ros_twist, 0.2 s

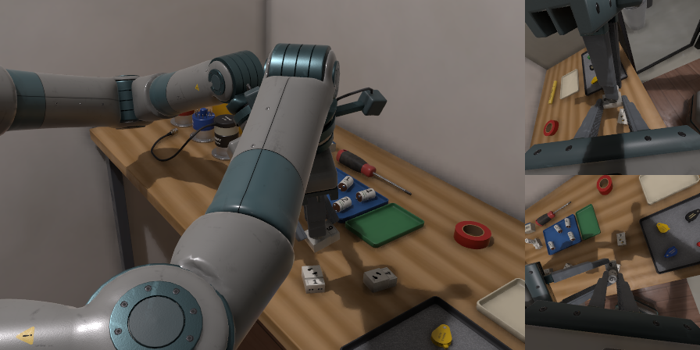R 607 265 948, 10 33 -94, 20 -93 -30, 20. L 609 292 923, 51 -49 -71, -84 -47 -28, 44. Camera 584 -402 1392, -7 87 -49, 100 8 1

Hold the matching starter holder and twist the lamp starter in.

right_twist: {linear: {x: 0.000, y: 0.000, z: 0.000}, angular: {x: 0.00, y: 0.00, z: 0.00}}
right_gripper: {position: 0.000}
left_twist: {linear: {x: 0.000, y: 0.000, z: 0.000}, angular: {x: 0.00, y: 0.00, z: 0.00}}
left_gripper: {position: 0.034}
